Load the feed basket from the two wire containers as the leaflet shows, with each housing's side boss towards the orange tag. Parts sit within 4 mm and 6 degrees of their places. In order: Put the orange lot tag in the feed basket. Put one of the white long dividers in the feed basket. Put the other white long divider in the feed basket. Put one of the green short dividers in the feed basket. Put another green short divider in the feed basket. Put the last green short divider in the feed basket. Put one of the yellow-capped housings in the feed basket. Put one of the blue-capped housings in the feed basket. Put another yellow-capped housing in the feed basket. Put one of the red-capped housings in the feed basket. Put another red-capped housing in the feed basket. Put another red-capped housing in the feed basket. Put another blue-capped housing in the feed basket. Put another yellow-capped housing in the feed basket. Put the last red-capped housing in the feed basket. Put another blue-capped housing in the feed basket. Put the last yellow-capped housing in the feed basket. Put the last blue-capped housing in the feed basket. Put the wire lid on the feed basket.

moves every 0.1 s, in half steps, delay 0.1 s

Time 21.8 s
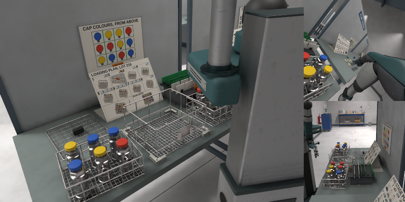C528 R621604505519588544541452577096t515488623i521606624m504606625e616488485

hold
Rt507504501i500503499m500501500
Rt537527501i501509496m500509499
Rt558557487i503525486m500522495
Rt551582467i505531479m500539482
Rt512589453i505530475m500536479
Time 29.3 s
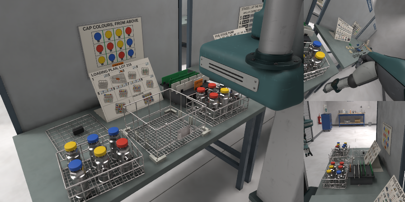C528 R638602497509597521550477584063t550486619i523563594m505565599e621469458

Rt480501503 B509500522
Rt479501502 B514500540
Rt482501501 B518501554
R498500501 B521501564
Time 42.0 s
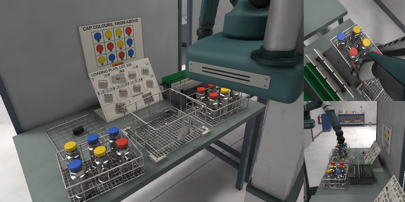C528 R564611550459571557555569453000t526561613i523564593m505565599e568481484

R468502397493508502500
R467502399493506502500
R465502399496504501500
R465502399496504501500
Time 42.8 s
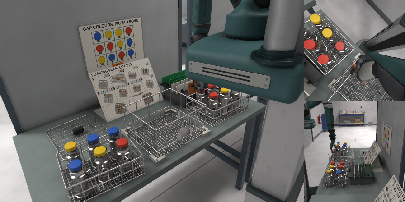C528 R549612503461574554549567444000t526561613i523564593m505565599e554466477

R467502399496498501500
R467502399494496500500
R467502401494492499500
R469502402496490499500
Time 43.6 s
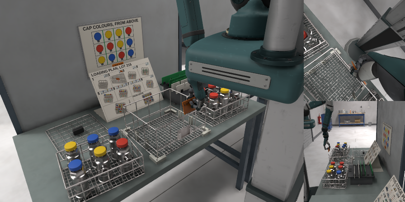C528 R537616463454573551552568449000t526561613i523564593m505565599e531474473

R501558478527500517500
R503562486529502517500
R504554491525502516500
R504542493519502513500
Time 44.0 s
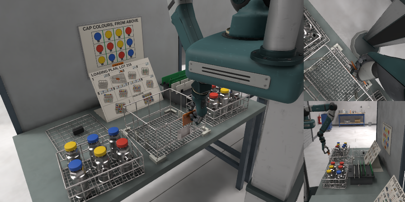C528 R537627460448558563544581462000t526561613i523564592m505565599e526495477

R503526497513502507500
R500512500507500504500
R500506500
hold
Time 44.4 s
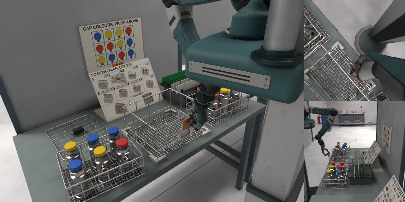C528 R538631460445549568539587469000t526561613i523564592m505565599e526510477

hold
hold
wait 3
R495504503502494499500
R493508504507490498500
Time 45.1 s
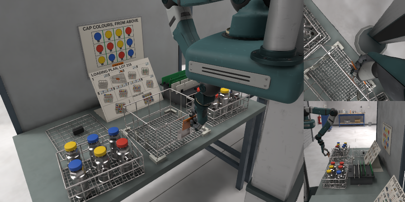C528 R538632460445549568539587469000t526561613i523564592m505565599e526510477

R490512506507488498500
R488512507507488498500
R490510508504492499500
R494508507
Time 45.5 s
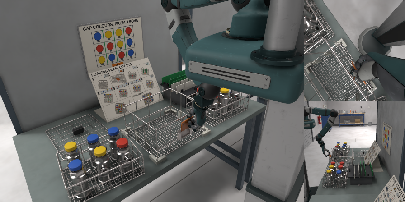C528 R535634462440547565543587477000t526561613i523564592m505565599e525513476

R499508504
R501508502
R501506502
R502506500500500498500
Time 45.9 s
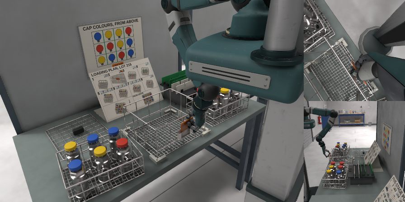C528 R535636462440547565543587477000t526562613i523564592m505565598e525514477

R502510500
R500512500500500500500
R498512501
R498510501
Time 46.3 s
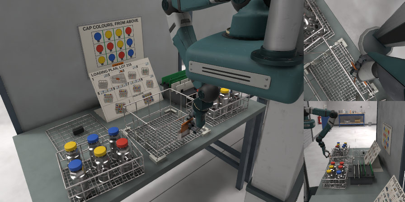C528 R535638462440547565544587477000t526560614i523564592m505565598e526516477

hold
hold
hold
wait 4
R498498501
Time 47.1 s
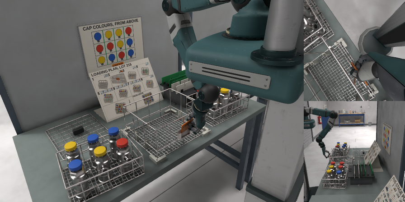C528 R535638462440547565544587477000t526560614i523564592m505565598e526517477

R500492500500500500500
R500486498t504507495
R499482498t505507495
R495484495500498500500
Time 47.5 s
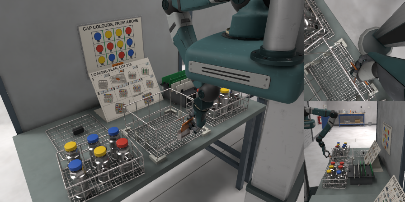C528 R535636462440547565544587477000t527560614i523564593m505566599e526514477

R494488492500496500500
R495494495502496500500
R497498495
hold
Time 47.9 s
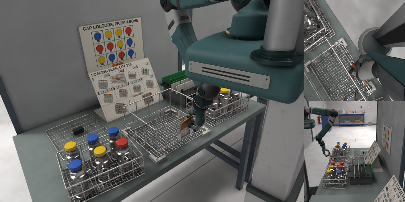C528 R534634461438547563544587479000t530561613i523564593m505565599e524514476

hold
hold
Rt500507496
hold
hold
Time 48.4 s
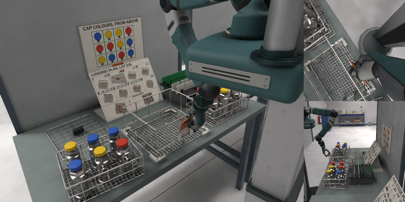C528 R534634460438547563544587479000t530561613i523565593m505565599e524514476

hold
R498500501497498497500t500507495
R494502500495498497500
R494504500493496496500
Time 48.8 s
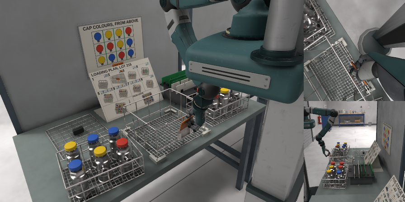C528 R534634460438549562546586477000t529561613i523565593m505565599e523512476

R494506500493496494500
R496508501
R498510501
R498508500
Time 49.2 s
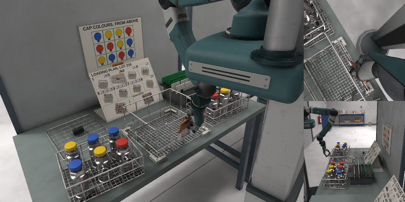C528 R533636460438552559548584476000t529561613i523565593m505565599e523511475

R496508499
R496508499
R499508498498500500500
R500508498
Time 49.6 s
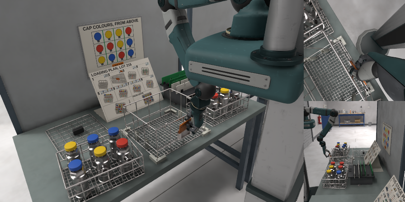C528 R532638460438552559548584475000t529561613i523565593m505565599e522513475

R500510500500500500500
R500508502
R502504500t501507495
R502504500
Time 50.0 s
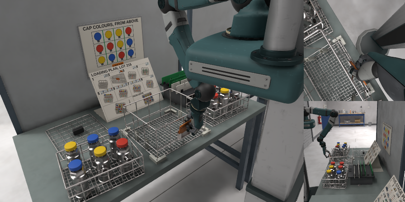C528 R532639460438552559548584475000t529561613i523565592m505565599e522514475

R500502500
hold
hold
Rt500506496
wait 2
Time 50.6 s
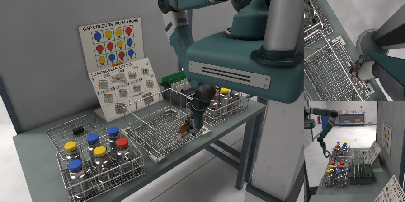C528 R533639460438553559548584475000t530561613i523565592m505565599e522514475

Rt497486508i500499500
hold
Rt496486507
Rt494486506i500501500
Rt492486506
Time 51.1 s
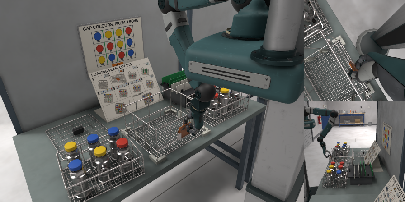C528 R533640460438553559548584475000t528550620i523564592m505565599e522514475

Rt490486505
Rt489486504
Rt488487504
Rt488487504
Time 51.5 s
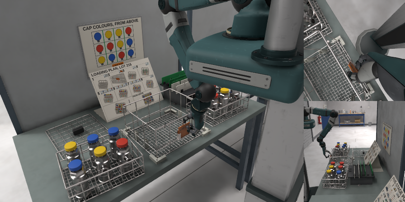C528 R533640459439552559548584475005t526544623i523565592m505565599e522515474

hold
Rt488490503
Rt488493501
Rt489497500
R495498505504498501500
R494494507508496502500t490496501
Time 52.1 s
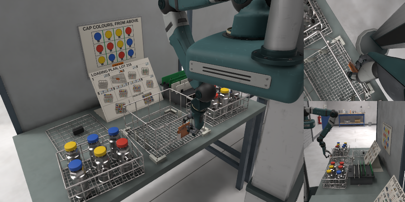C528 R533639460438552559547585476003t525546622i523565592m505565599e522515474

R497490505511498505500t491495501
R499488504511500505500t492493502
R499490504509500504500t493490503
R499492504507500504500t496487505
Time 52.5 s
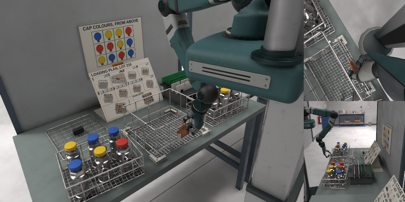C528 R532637460436545562544588482000t523552620i523565592m505565599e522517474

R500490502t498485506
R500488500t499485505
R503480495t500485505
R507472489t501485504
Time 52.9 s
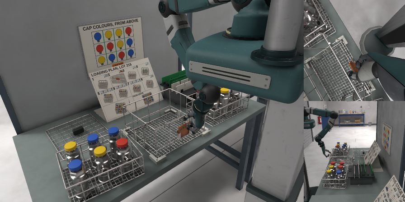C528 R533635459436544563544588483002t524547622i523565592m505565599e522517474

R509462490495500497500t501485504
R509454490489500493500t502486503
R508448492484500490500t503488503
R506448493477500486500t498500500
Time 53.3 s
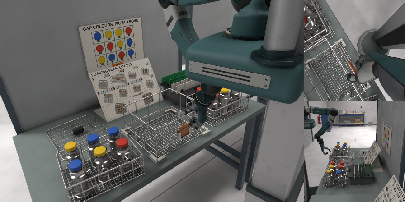C528 R535626456438552559548584476016t526533626i523565592m505565599e523505475

R505450495477500486500t493506499
R505458495481500487500
R503474497486500490500t495505499
R500488498t497504499
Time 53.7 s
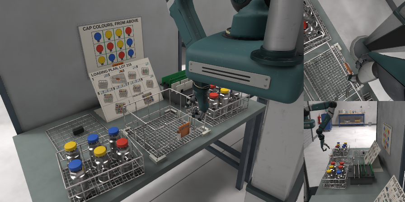C528 R537618454444565551555575464011t519539625i523565592m505565599e524486473

R500494500
hold
R500500500500500500500
hold
R498500501t513506498i500503506m500505505
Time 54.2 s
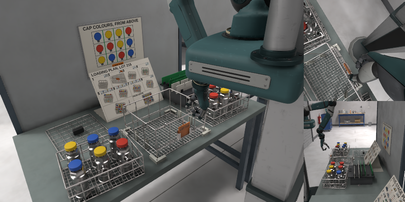C528 R537617454444566550556575464008t517541624i523565592m505565599e524484473

R492500500500496500500t536518489
R480498499498490500500t546533475
R456496495497482497500t536544462i500501501
R434494492497474497500t516538464m500501500
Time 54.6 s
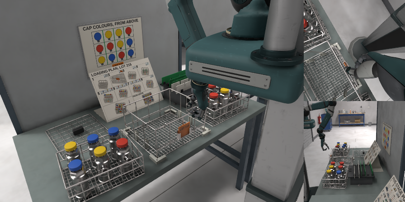C528 R533617454442567547558574466000t559563610i523568598m505570604e520482469

R417492487495468495500t501523478
R407490485495464495500t494511491
R404488480495464495500
R402490473495464495500
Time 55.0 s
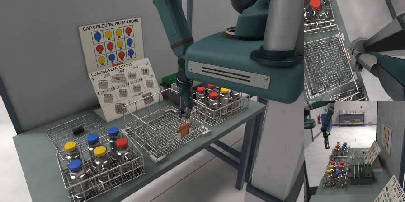C528 R515615451435570529567571479000t566594580i523568598m505570604e508472453

R399490469496464493500
R398488464496466493500
R401488459496468493500
R404488454498468493500
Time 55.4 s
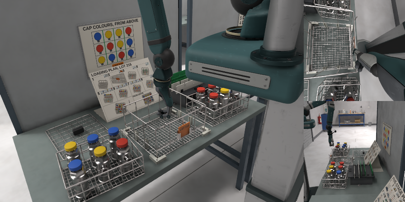C528 R493613444434574509574567495000t564596580i523568598m505570604e501466437

R405486450498470493500
R410486449496472491500
R425488454498476491500
R441490463498480493500
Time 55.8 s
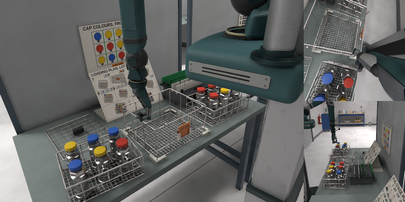C528 R473610432438578493578562510000t564596580i523568598m505570604e497464424

R465494477499488496500
R482496489500494500500
hold
hold
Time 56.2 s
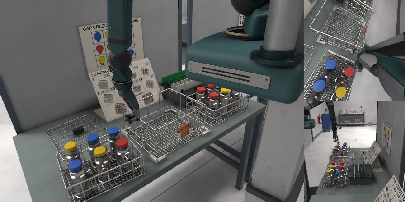C528 R466609427441580488578560516000t564596580i523568598m505570604e496464420

hold
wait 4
Rt501497502
Rt501498501
Rt503496501
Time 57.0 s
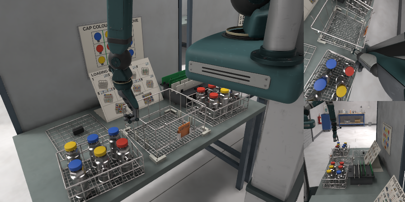C528 R466609428441580488578560516000t565594581i523568598m505570604e496464421

Rt513490503
Rt512490503
Rt512489503
Rt508491502
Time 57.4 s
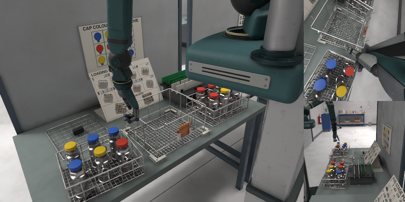C528 R466609428441580488578560516000t577584584i523568598m505570604e496464421

Rt505495500
Rt505494501
Rt505491502
Rt507490502
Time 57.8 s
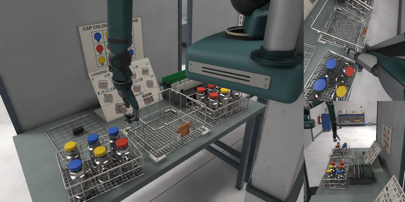C528 R466609428441580488578560516000t584576586i523568598m505570604e496464421

Rt506490502
Rt508489500
Rt506489502 B500500496
Rt504490502 B499500488
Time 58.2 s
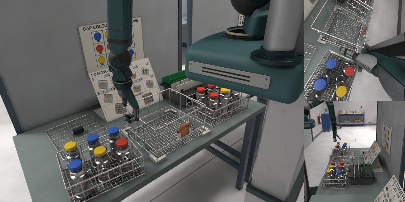C528 R466609428441580488578560516000t592563587i523568598m505570604e496464421

Rt503489503 B498500478
Rt504487503 B498500469
R501500502t504488501 B497500462
Rt503489501 B497500454
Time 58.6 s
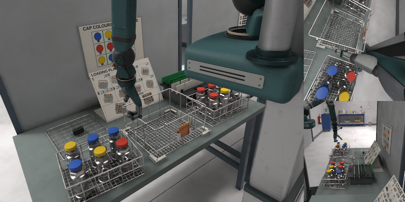C528 R470609437440580493579560509005t596549591i523568598m505570604e499464427

Rt501491502 B496500447
Rt503492500 B495500441
Rt503491499 B495500434
Rt502490500 B495500429
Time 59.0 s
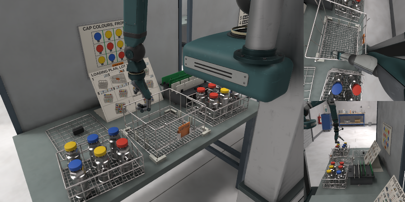C528 R481609454440580504580560495015t599538591i523568598m505570604e508464439

R501500502t500491501 B494500425
Rt501491500 B494500422
Rt502490499 B494500419
Rt503487498 B494500418
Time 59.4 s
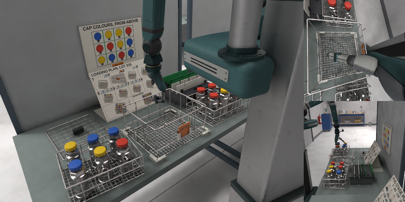C528 R497609471442580516577560479025t600529592i523568598m505570604e518464450

Rt502487498 B493500417
R500500500500502500500t499488501 B493500417
Rt498488501 B494500418
Rt497488501 B494500420
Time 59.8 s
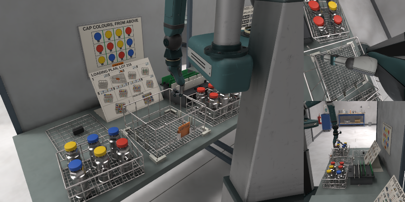C528 R524609488449580532568560458041t601513591i523568598m505570604e541464463

Rt497489501 B494500424
Rt498488499 B494500429
Rt500491498 B495500434
Rt499494499 B495500440
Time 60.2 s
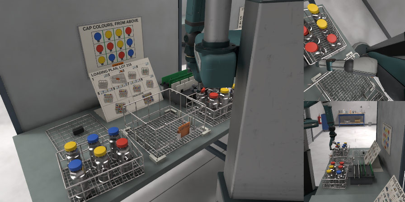C528 R547609496457580542557560445055t598499591i523568598m505570604e558464468

Rt498496501 B496500447
R498500500t496497504 B496500454
Rt494499506 B497500462
Rt494498505 B497500470
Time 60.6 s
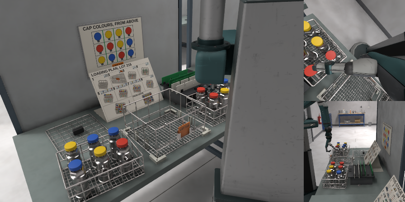C528 R563609499463580548549560437059t595495594i523568598m505570604e570464469

Rt494498505 B498500479
R498500500500498500500t493497506 B499500488
Rt493499506 B501500497
Rt493498505 B508500504
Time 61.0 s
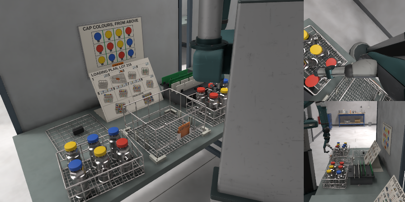C528 R568609499465580549546560435062t586492601i523568598m505570604e574464469

Rt495498503 B519500510
Rt493497504 B532500517
Rt491497505 B543501523
R499502504t490498506 B552502527
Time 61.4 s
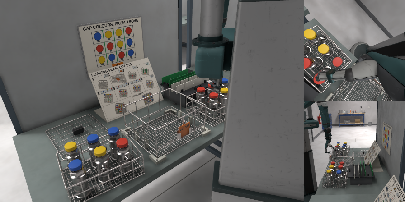C528 R568609511463580548548561437064t578489606i523568598m505570604e575464481

Rt490498506 B558502529
Rt490499505 B561502528
Rt492499504 B564502528
Rt491499504 B563502528
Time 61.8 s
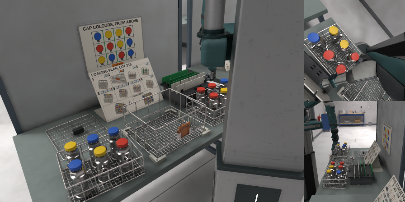C528 R565609534460580545554560441066t565488613i523568598m505570604e574464505

Rt489499504 B559502526
B552502522
Rt492499503 B543502518
R500498498t491499503 B532501513
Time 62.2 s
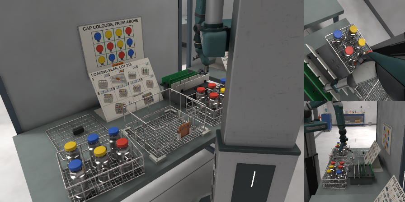C528 R561609555456580542558560445067t555486617i523568598m505570604e572464526

Rt491500503 B521501506
Rt493500502
R501498496t493500502
Rt493500502
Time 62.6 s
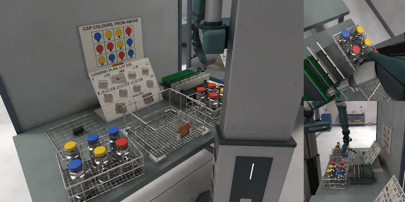C528 R561609560456580541558560446068t545486620i523568598m505570604e572464531

Rt493500501
Rt494500501
Rt495500501
Rt492500501
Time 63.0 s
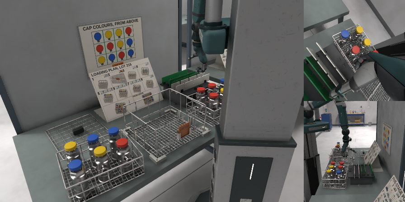C528 R561609560456580541558560446068t537486621i523568598m505570604e572464531

Rt492501501
Rt492501501
Rt491500501
Rt491500501
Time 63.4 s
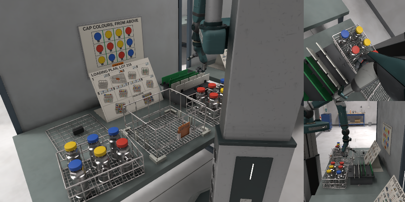C528 R561609560456580541558560446067t527487623i523568598m505570604e572464531

R500500506t491501500
R500502518500502500500t492501500
R499508539500506500500
R499514553500508500500
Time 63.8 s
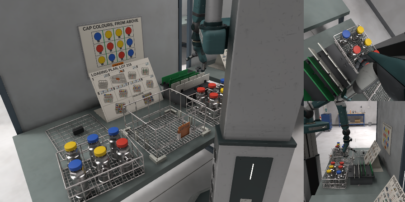C528 R561610564457580542557560444066t516488623i523568598m505570604e573466532

R498524559500508500500
R498534557500508500500
R500552541500506500500
R501564523
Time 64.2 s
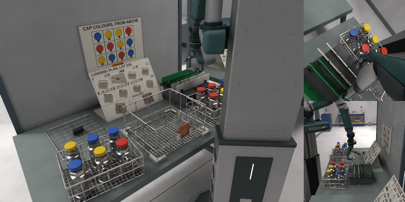C528 R560618576459580544554560441066t516487623i523568598m505570604e573476538

R500560510
R500546502t500501500
R500528498
R500512498
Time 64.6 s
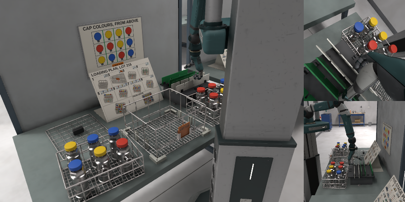C528 R560628577459580544554560441066t516488623i523568598m505570604e573486541

Rt500501501
R500500500
Rt499500500
Rt500499500
